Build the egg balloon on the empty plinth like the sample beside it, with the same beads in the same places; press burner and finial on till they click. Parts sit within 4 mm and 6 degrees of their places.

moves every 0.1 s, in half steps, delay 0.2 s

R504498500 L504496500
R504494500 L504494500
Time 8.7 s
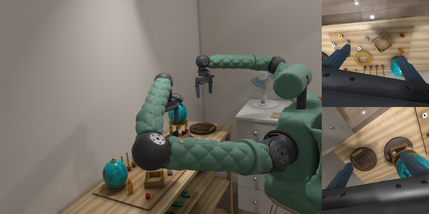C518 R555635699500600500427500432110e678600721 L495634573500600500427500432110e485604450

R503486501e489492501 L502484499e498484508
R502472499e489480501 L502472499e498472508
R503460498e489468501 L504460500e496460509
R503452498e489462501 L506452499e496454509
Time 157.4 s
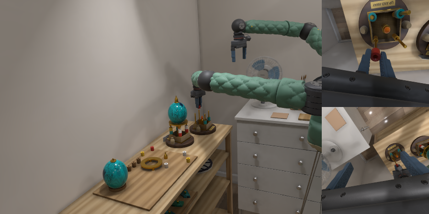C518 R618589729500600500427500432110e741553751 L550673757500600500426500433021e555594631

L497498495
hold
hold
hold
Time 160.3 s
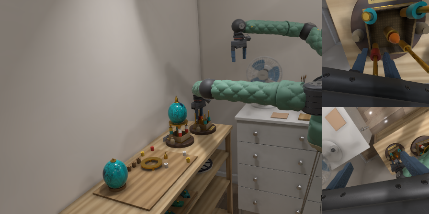C518 R618589730500600500427500432110e741553751 L549694757500600500426500433036e556606633

L500408496e511470512
L488412491e509470509
L474422487e506480503
L453428473e498484497
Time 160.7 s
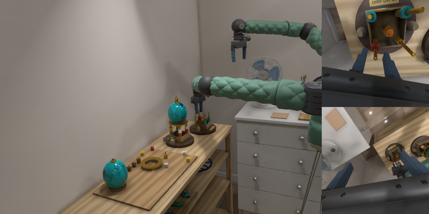C518 R618589729500600500427500432110e741553751 L549677757500600500426500433036e555597631

L437426464e492484486
L423426456e488482479
L423430451e488488482
L420436446e486490476
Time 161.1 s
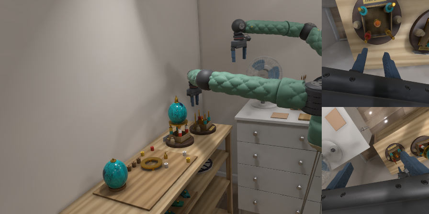C518 R617589730500600500427500432110e740553751 L537662751500600500426500433036e550589624

L421440444e486492476
L418446438e484494472
L416456432500500500500e482500471
L415464430e483504473
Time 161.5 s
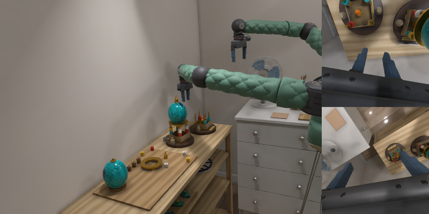C518 R618589730500600500427500432110e741553751 L520650740500600500426500433036e544584614

L415470426e482506471
L418480422e482510467
L421488420e481514465
L422502418e481520465
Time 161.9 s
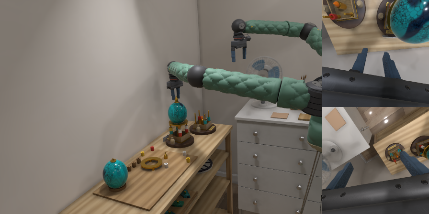C518 R617589729500600500427500432110e741554751 L505645728500600500426500433036e538581602

L426512416e481524465
L429526414e480532463
L435536417e482534464
L441548418e483540466
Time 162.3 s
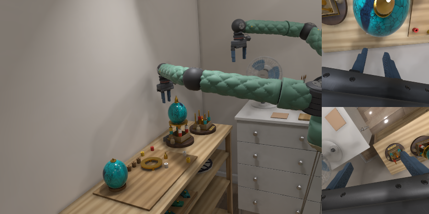C518 R617589729500600500427500432110e741553751 L489646711500600500426500433036e532583588

L446558420e484544468
L453566423e486546471
L457570428e490544474
L465578433e491548480
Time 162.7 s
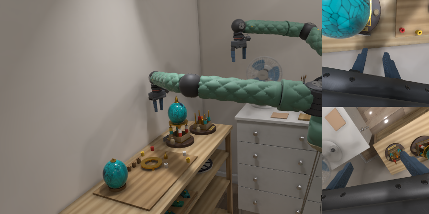C518 R617589729500600500427500432110e741553751 L477658695500600500426500433036e528589576

L468582435e492550486
L474586441e494554490
L477590446e496560493
L482592451e498554501
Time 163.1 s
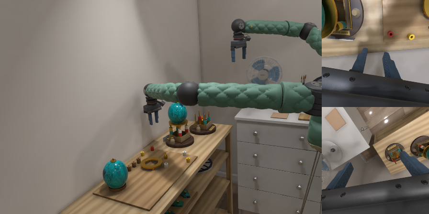C518 R617589729500600500427500432110e741554751 L469675681500600500426500433036e525597567

L486592458
L491576471
L496552481
L501526490
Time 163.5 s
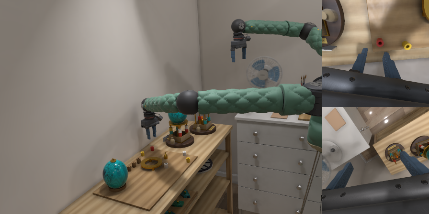C518 R617589729500600500427500432110e741554751 L465694672500600500426500433036e524605563

L502506495
hold
hold
hold
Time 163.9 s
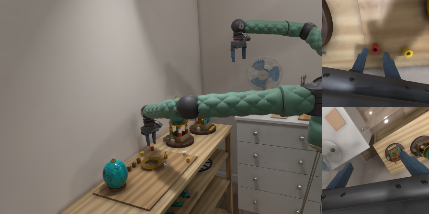C518 R617589729500600500427500432110e741554751 L464700670500600500426500433036e524607562

hold
L505494502
hold
hold
hold
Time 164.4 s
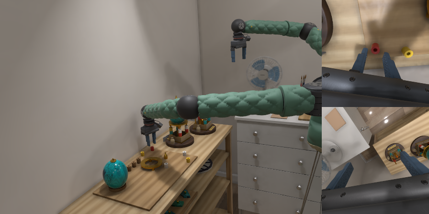C518 R617589729500600500427500432110e741554751 L464699670500600500426500433036e524607562

L502508499
L502520499
L502530499
L502526499
L502522499e507524533
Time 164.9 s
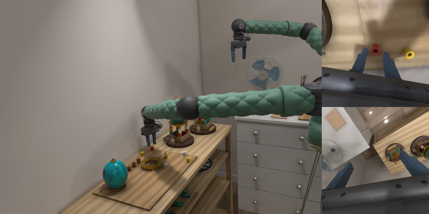C518 R617589729500600500427500432110e741554751 L464703670500600500426500433036e524610563

L504516500e507518533
L504506500
hold
hold
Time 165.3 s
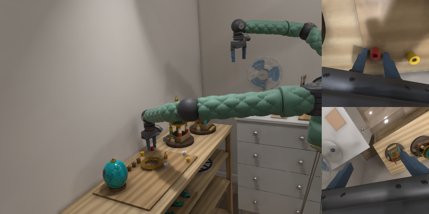C518 R617589729500600500427500432110e741554751 L464708670500600500426500433036e524611564

L502496499500500500481
hold
hold
L504496500
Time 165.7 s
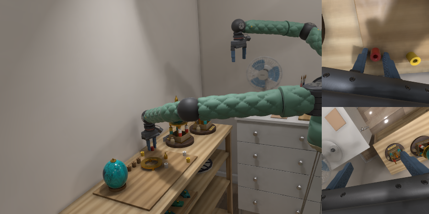C518 R617589729500600500427500432110e741554751 L464708670500600500426500433021e524611564

L504492500
L505474502500500500494
L507450508
L512420518
L518402529e505466534
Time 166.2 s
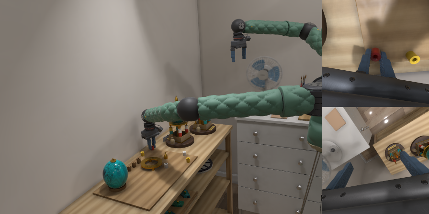C518 R617589729500600500427500432110e741554751 L465702671500600500426500433021e524609564

L521392538e508460544
L524396546e511464553
L526398552
L529404552
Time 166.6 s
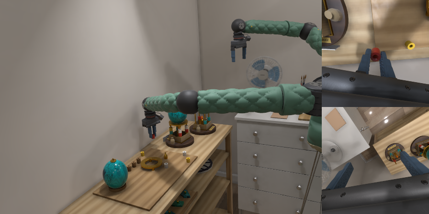C518 R617589729500600500427500432110e741554751 L469681680500600500426500433021e525599567

L532404558
L538406564e520472573
L541412566e523472579
L545420569e526474584
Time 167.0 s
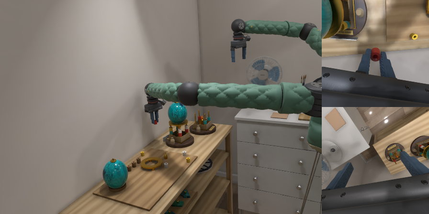C518 R617589729500600500427500432110e741554751 L474665690501600500426501433021e527592574

L555430575
L559442577
L567452579
L574464580e536498590
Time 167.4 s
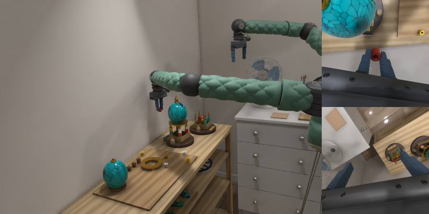C518 R617589729500600500427500432110e741553751 L485650707500600500426500433021e531585586

L581482576e537502587
L584494572e537506587
L588512568
L590522562
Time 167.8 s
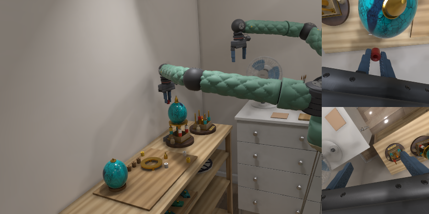C518 R617589729500600500427500432110e741554751 L499647721500600500426500433021e536582599

L591536552
L592544545e529528560
L589550540
L589554533
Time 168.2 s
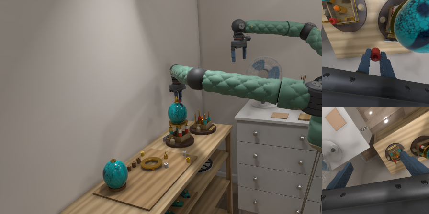C518 R617589730500600500427500432110e741554751 L518654733500600500426500433021e540585608

L586562528
L580562520e523538545
L562554513
L544542505
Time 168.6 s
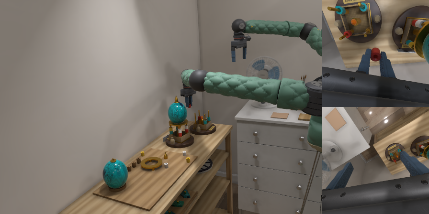C518 R618589730500600500427500432110e741554751 L535667740500600500426500433021e543590614

L519522501
hold
hold
hold
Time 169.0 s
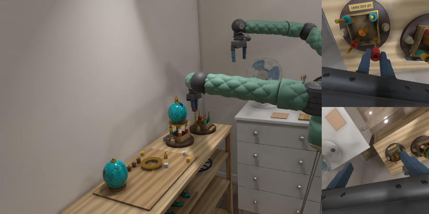C518 R617589730500600500427500432110e741553751 L541673741500600500426500433021e544592616

hold
hold
L500496496
L499496494
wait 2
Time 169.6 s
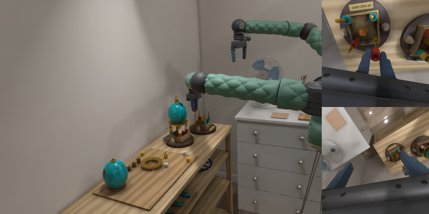C518 R618589730500600500427500432110e741554751 L541673741500600500426500433021e544592615

hold
L500504496
L500512496
L500518496
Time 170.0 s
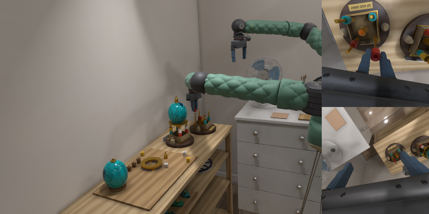C518 R618589730500600500427500432110e741553751 L541674741500600500426500433021e544592615

L500520496
L500530496
L501542497
L501550497e515540526
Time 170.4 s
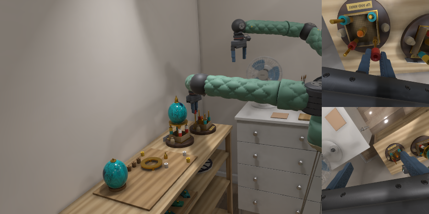C518 R618589730500600500427500432110e741553751 L541679741500600500426500433021e544595615

L501550497
L501548497501500502500
L500548496
L500532496
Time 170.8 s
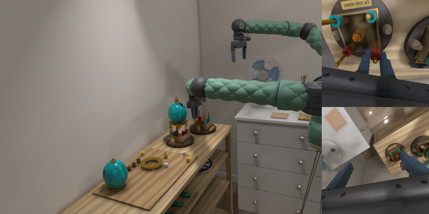C518 R618589730500600500427500432110e741553751 L541689741500600500426500433021e544601617

L501516497
L501504497
hold
hold
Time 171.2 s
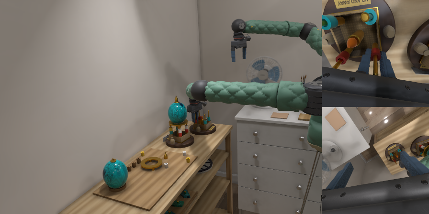C518 R618589730500600500427500432110e741553751 L541694741500600500426500433021e545604617

L501496497500500500515
hold
hold
hold
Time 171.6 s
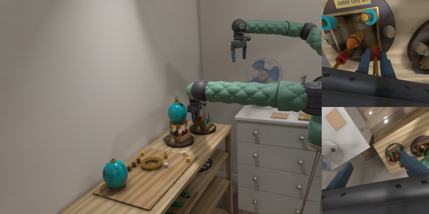C518 R618589730500600500427500432110e741553751 L541694741500600500426500433036e545604617

L500484496
L500460496e510494513
L499430498e510476513
L501408497e509466511
L504404486e502464499
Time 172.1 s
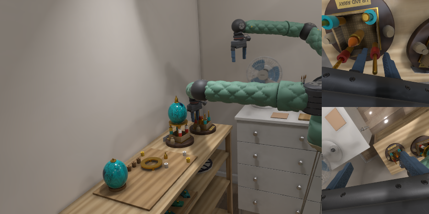C518 R618589730500600500427500432110e741554751 L541688741500600500426500433036e544600617

L511420462
L515444432
L516464406
L517484387e460486417
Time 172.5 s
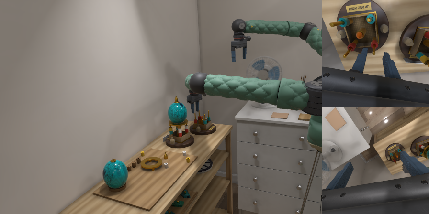C518 R618589730500600500427500432110e741553751 L542672734499600500426500433036e540590609

L515496379e462490411
L511502380e466498414
L505508378e467506408
L501512383e472512413
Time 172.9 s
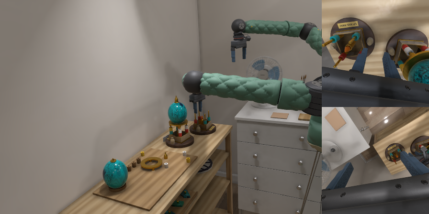C518 R618589729500600500427500432110e741553751 L545670711499600501426500433036e531585587

L495516379e474514409
L491518381e478516407
L486518384e482516407
L480522383e486518405
